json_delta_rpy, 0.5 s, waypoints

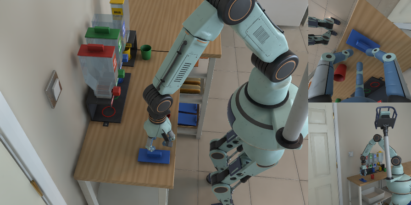R 376 228 914, 1 0 -100, 100 1 1, 36, tips 0 -26 146, 23 13 147, -22 13 147. Base. Camera 317 843 1878, 7 -64 -76, -99 -10 -1

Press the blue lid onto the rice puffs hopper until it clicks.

{"arm": {"position": {"x": -7.7, "y": 10.3, "z": -28.4}, "rotation": {"roll": -0.2, "pitch": -0.5, "yaw": 0.1}, "grip": 0.26, "thumb": {"thumb_x": 0.0, "thumb_y": -0.5, "thumb_z": -0.1}, "index": {"index_x": 0.3, "index_y": 0.1, "index_z": -0.6}, "middle": {"middle_x": -0.3, "middle_y": 0.2, "middle_z": 0.1}}, "base": {"forward": -0.5, "left": 0.2, "turn_left": 0.0}}
